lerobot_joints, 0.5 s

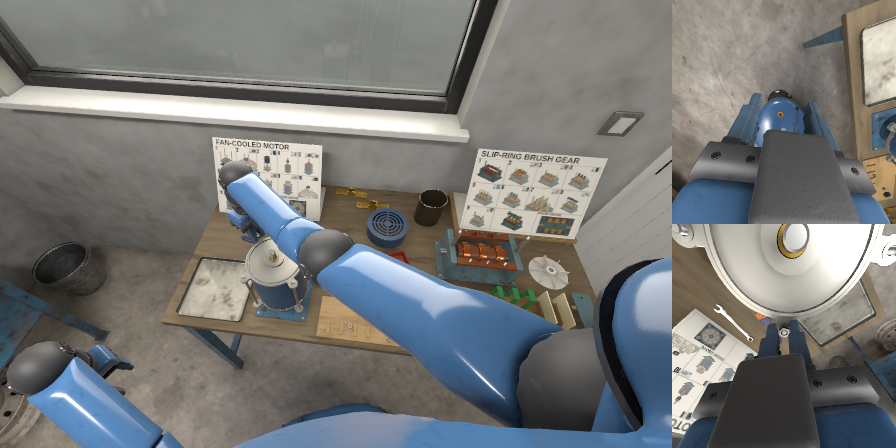R joints -30 55 35 0 -90 169, 632 100 259, 0 1 -100, -65 76 1, 16. L joints 42 -6 122 0 -107 0, 332 442 224, 13 12 -98, 67 -75 0, 58. Torso joints 835. Base. Head -13 53. Camera 102 -16 953, 59 -13 -80, -22 -98 0
{"right_j1.pos": -29.6, "right_j2.pos": 54.8, "right_j3.pos": 34.9, "right_j4.pos": 0.4, "right_j5.pos": -89.6, "right_j6.pos": 169.1, "right_grip.pos": 17, "left_j1.pos": 41.8, "left_j2.pos": -5.8, "left_j3.pos": 122.4, "left_j4.pos": -0.2, "left_j5.pos": -106.7, "left_j6.pos": -0.2, "left_grip.pos": 61, "t1.pos": 835.0, "forward.pos": 0.0, "left.pos": 0.0, "turn_left.pos": 0.0, "pan.pos": -12.6, "tilt.pos": 52.8}

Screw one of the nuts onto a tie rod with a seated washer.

{"right_j1.pos": -29.6, "right_j2.pos": 54.9, "right_j3.pos": 34.9, "right_j4.pos": 0.4, "right_j5.pos": -89.7, "right_j6.pos": 169.1, "right_grip.pos": 22, "left_j1.pos": 41.8, "left_j2.pos": -5.8, "left_j3.pos": 122.4, "left_j4.pos": -0.2, "left_j5.pos": -106.7, "left_j6.pos": -0.2, "left_grip.pos": 61, "t1.pos": 835.0, "forward.pos": -0.1, "left.pos": 0.0, "turn_left.pos": 0.0, "pan.pos": -12.5, "tilt.pos": 52.7}
